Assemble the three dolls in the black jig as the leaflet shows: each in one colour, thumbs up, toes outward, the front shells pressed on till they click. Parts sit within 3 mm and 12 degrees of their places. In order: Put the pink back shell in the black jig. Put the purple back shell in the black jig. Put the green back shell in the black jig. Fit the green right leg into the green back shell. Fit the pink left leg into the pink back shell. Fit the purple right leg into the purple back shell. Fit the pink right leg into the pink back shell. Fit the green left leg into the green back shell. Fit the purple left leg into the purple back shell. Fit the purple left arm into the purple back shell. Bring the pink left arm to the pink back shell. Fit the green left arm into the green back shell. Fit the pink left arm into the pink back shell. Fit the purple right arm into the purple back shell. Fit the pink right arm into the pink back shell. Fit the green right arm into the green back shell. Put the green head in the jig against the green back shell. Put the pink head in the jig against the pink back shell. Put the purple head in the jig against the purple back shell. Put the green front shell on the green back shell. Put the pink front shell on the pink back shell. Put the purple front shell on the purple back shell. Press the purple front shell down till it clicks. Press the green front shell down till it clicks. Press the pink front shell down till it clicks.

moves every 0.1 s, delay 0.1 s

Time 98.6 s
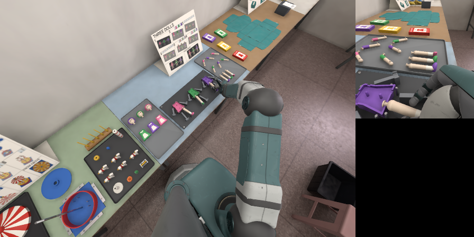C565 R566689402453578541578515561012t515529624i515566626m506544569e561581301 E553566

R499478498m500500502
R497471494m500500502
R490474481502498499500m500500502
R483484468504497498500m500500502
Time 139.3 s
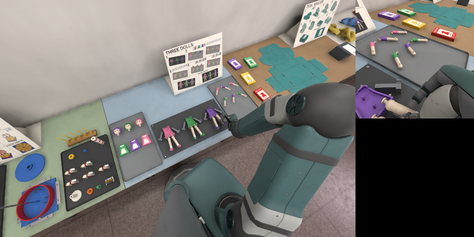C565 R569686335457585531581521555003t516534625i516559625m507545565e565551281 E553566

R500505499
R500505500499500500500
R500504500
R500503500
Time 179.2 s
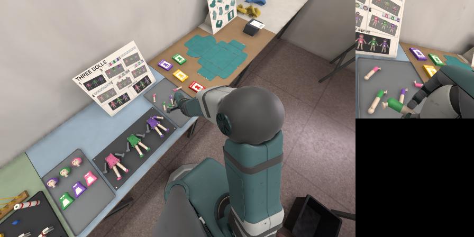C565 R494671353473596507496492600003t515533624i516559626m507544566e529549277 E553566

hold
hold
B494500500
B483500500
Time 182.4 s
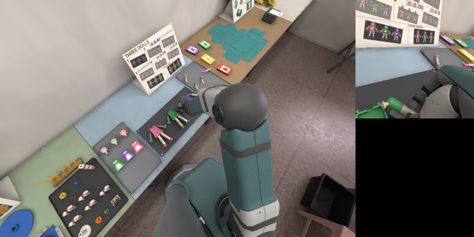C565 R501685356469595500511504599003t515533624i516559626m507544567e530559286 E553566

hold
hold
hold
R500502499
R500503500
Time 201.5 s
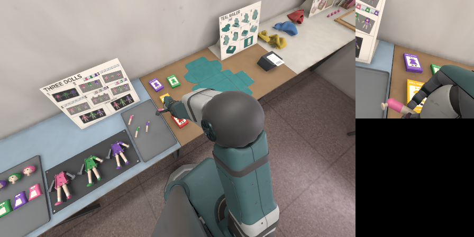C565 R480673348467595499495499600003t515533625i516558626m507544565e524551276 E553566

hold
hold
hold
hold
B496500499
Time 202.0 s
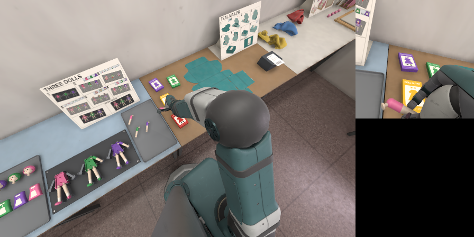C565 R481672348467594499497500600003t515533625i516558626m507544565e524550276 E553566

B490500499
B484500498
B479500497
B474500496
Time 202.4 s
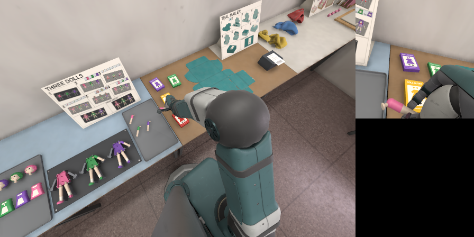C565 R481672348467594499497500600003t515533625i516558626m507544565e523550275 E553566

B468500496
B463500495
B458500495
B454500494
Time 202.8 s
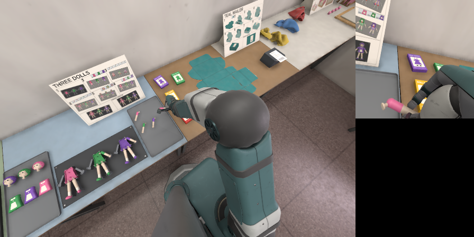C565 R481672348467594499497500600003t515533625i516558626m507544565e522550274 E553566

B449500494
B445501493
B441501493
B437501493
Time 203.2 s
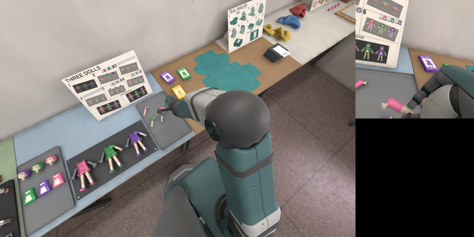C565 R481672348467594499497500600003t515533625i516558626m507544565e522550274 E553566

B434500494
B431500493
B429501492
B426501490
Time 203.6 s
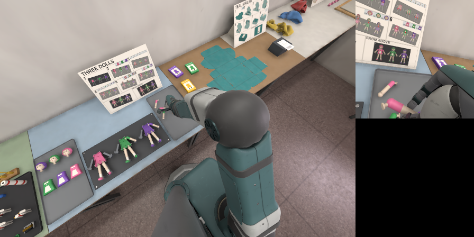C565 R481672348467594499497500600003t515533625i516558626m507544565e522550273 E553566

B424501492
B423500493
B422501492
B420501491
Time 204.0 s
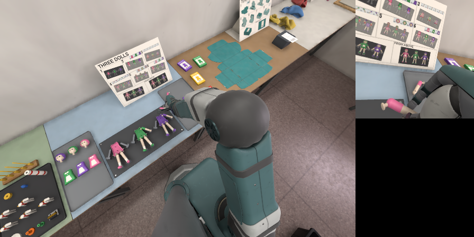C565 R481672348467594499497500600003t515533625i516558626m507544565e521550273 E553566

B420501491
Rt502508498i501493498 B420501492
B420501491
B422501492
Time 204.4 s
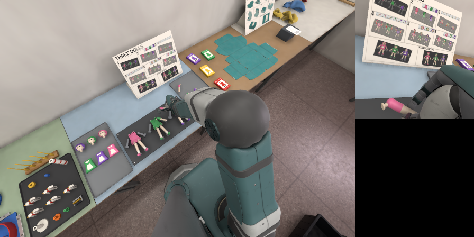C565 R481672348467594499497500600003t515533625i516558626m507544565e521550273 E553566

B423500492
B425500492
B426501491
B428501491
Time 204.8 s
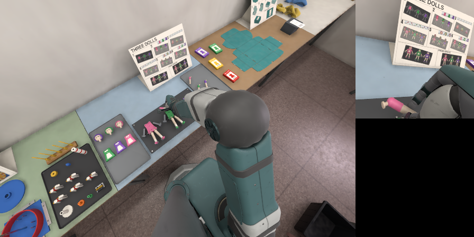C565 R481672348467594499497500600003t516534625i516558626m507544565e522550273 E553566

B431500493
B435500494
B438500492
B441501492
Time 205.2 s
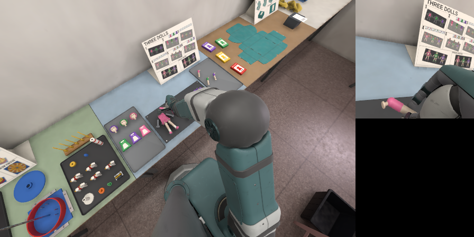C565 R481672348467594499497500600003t516534625i516558626m507544565e522550274 E553566

B445500493
B449500495
B454500496
B459500494
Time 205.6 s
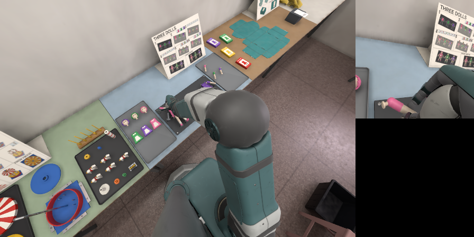C565 R481672348467594499497500600003t516534625i516558626m507544565e523550274 E553566

B464500495
B468500496
B473500497
B479500498
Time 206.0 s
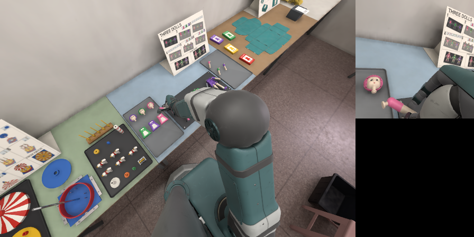C565 R481672348467594499497500600003t516534625i516558626m507544565e524550276 E553566

B485500498
B490500498
hold
hold
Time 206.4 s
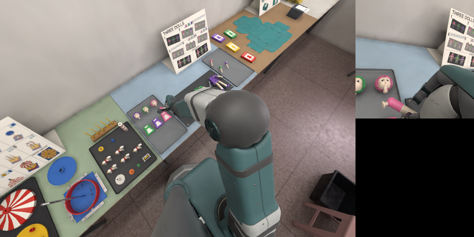C565 R481672348467594499497500600003t516534625i516558626m507544565e524550276 E553566

hold
hold
hold
hold
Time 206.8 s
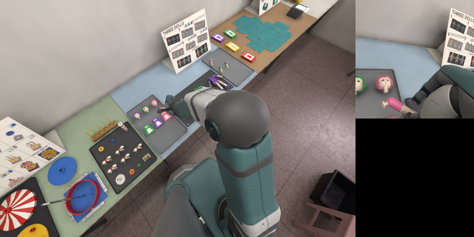C565 R481672348467594499497500600003t516534625i516558626m507544565e524550276 E553566

hold
R506500505500501500500t500507498
R512500511500503500500
R523500519500505500500
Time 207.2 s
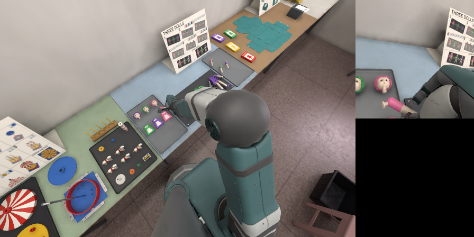C565 R483672350467594500499500600003t515534625i516558626m507544565e525551277 E553566

R531500524501507500500
R538500528501508500500
R542500529501509500500
R544499529501509500500
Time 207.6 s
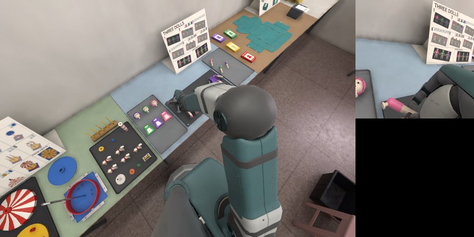C565 R497672361467594504510499600003t515534625i516558626m507544565e531552281 E553566

R545499527501509500500
R546500525501509499500
R544500522501508499500
R535499517501506499500
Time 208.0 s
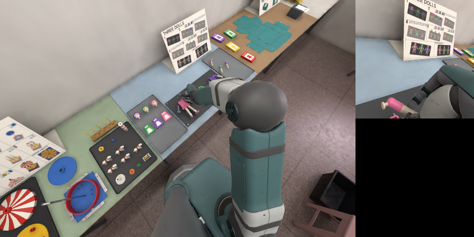C565 R514672372468594509522498598003t515534625i516558626m507544565e538555285 E553566

R525499511501504500500
R514500505
R507500502500501500500
R502500500
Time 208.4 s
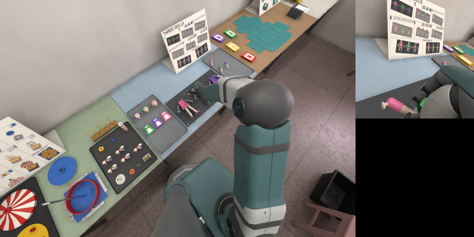C565 R521672375469594511526497597003t515534625i516558626m507544565e541555286 E553566

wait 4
R500500499
hold
hold
hold
R498505499500499500500
R496512499
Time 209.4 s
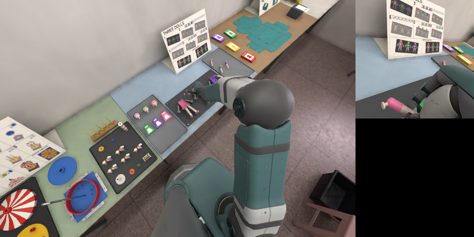C565 R521672375469594511526497597003t515534625i516558626m507544565e541556286 E553566

R495521499499498499500
R496525499
R498525499
R499521499500500500500
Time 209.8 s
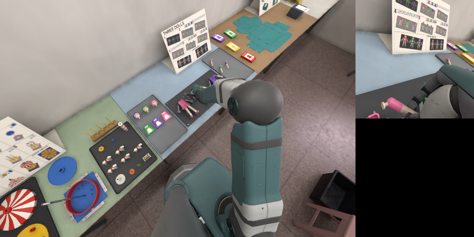C565 R519680374470595509524498597003t515534625i516558626m507544565e540561290 E553566

R500516499
R500510500
R501505500
hold
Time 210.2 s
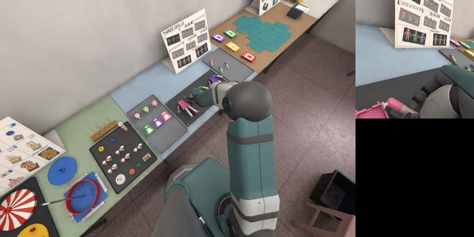C565 R519686374470595509523498597003t515534625i516558626m507544565e539565292 E553566

hold
hold
R500501500
R500503499
R500505499
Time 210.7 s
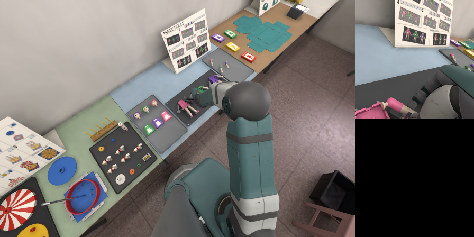C565 R519687374470595509524498597003t515534625i516558626m507544565e539565293 E553566

R501506499
R501505500
R500503500
R500501500
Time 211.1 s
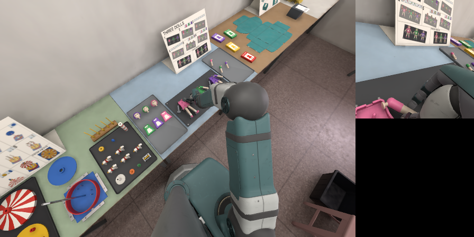C565 R519689374470595509524498597003t515534625i516558626m507544565e539566294 E553566

hold
hold
R500500500t500504499i501496499
Rt500499500i500499500
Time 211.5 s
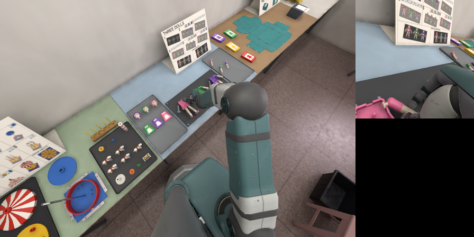C565 R519689374470595509524498597003t515533625i516559626m507544565e539566294 E553566

Rt500498500i500502500
Rt500496500i499504500
hold
Rt500498500i499504500m500500501
Rt501500500m500500502
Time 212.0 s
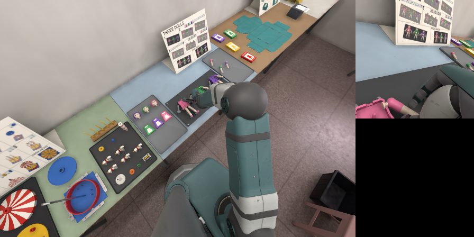C565 R519689374470595509524498597008t515530625i515562626m507544565e539566294 E553566

Rt500501500
hold
Rm500500502
R500498500i500499499m500498504
R500496500m500499505
R500491499m499500505
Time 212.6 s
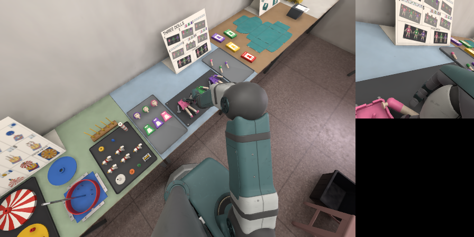C565 R519689374470595509524498597008t515531625i515564626m507543569e539566293 E553566

R499484499
R494478497501497499500
R487477494501493496500m500500502
R477480490502487492500m500500501
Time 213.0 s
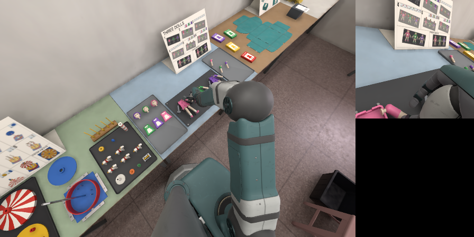C565 R518682373470595509521497598008t515531625i515564625m506543573e538560289 E553566

R467486486502481489500
R459493481503476486500
R453498477504472485500
R451501474505471484500
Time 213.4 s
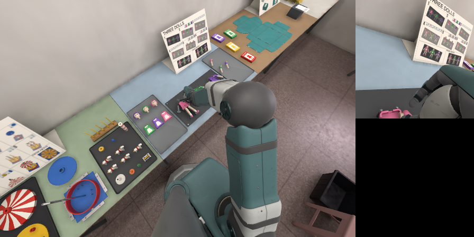C565 R505677367484599507492492599008t515531625i515564625m506543574e532557285 E553566

R451501473506470484500
R452500474507470484500
R452500474507470485500
R452501473508470485500
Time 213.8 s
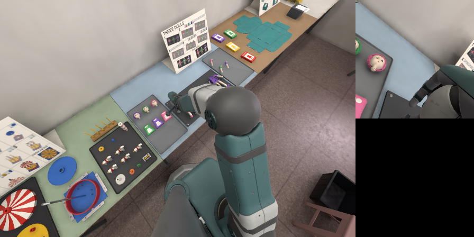C565 R487678357503599513449490586008t515531625i515564625m506543574e522556280 E553566

R452501472508470485500
R456501473508472487500
R462500476508476489500
R471500480506481491500
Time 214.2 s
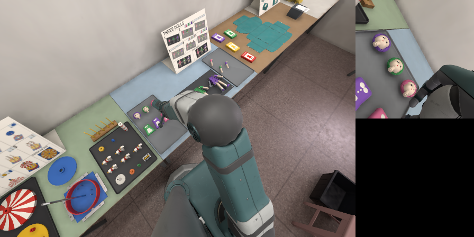C565 R470678347515595529418495557008t515531625i515564625m506543574e514556276 E553566

R479500485504486494500
R487500490503492497500
hold
R498500498500499500500
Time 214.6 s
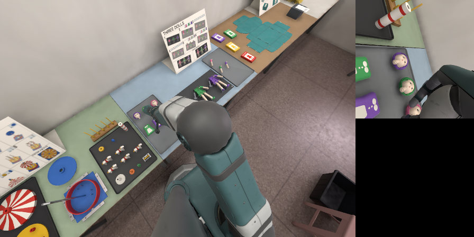C565 R463678342517591538409499542008t515531625i515564625m506543574e511556274 E553566

hold
hold
B502500499
B509500497
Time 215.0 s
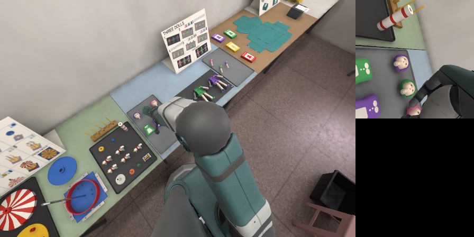C565 R462678342517591537409499542008t515531625i515564625m506543574e511556274 E553566

B520500494
B531500491
B541500488
B550499485
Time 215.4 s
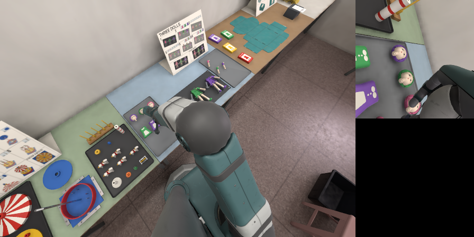C565 R462678342517591537409499542008t515531625i515564625m506543574e513556275 E553566

B557499482
B563499481
B568499481
R501500500 B571499479
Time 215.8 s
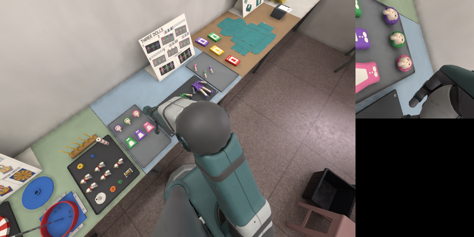C565 R462678342517591537409499542008t515531625i515564625m506543574e515556276 E553566

B573498478
B572498478
R500499500 B570499480
R499499500500500500500 B566499482
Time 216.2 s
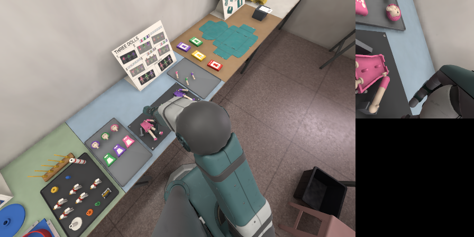C565 R462678342517591537409499542008t515531625i515564625m506543574e514556276 E553566

B560499482
B553499484
R500500499 B545499487
B536499490
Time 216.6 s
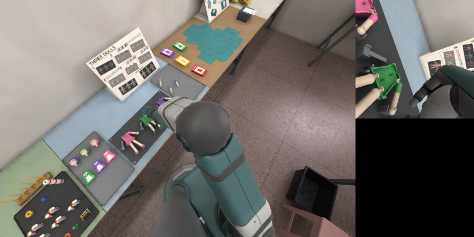C565 R462678342516591537409499542008t515531625i515564625m506543574e513556275 E553566

B525500493
B514500497
B506500499
B505500502
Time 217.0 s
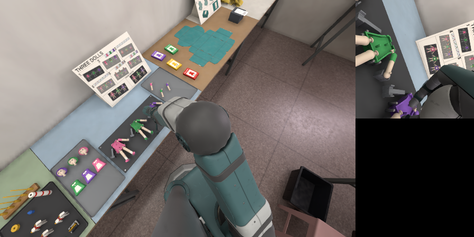C565 R462678342517591537409499542008t515531625i515564625m506543574e511556273 E553566

B510500507
B518500511
B524500515
B530500519
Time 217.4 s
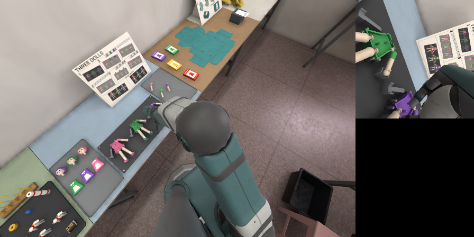C565 R463678342517591537409499542008t515531625i515564625m506543574e512556274 E553566

R499500499 B536501524
B542501528
B547501531
B552502533
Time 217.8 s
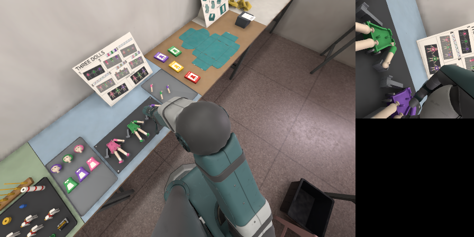C565 R462678342517591537409499542008t515531625i515564625m506543574e513556275 E553566

B557502536
B562502538
B565502540
B569503544
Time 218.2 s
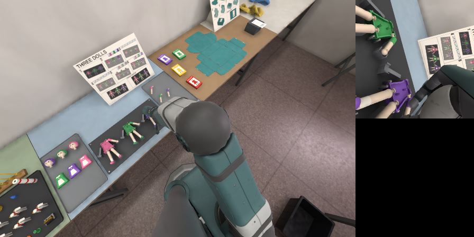C565 R462678342517591537409499542008t515531625i515564625m506543574e513556275 E553566

B571503545
B574503546
B576503547
B578504549
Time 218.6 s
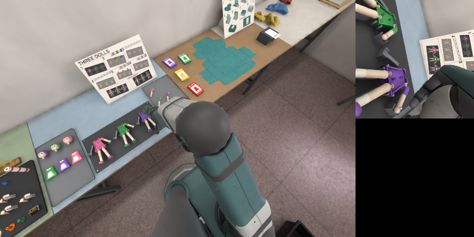C565 R462678342517591537409499542008t515531625i515564625m506543574e513556276 E553566

B579504549
B578504548
B578503547
B577504548
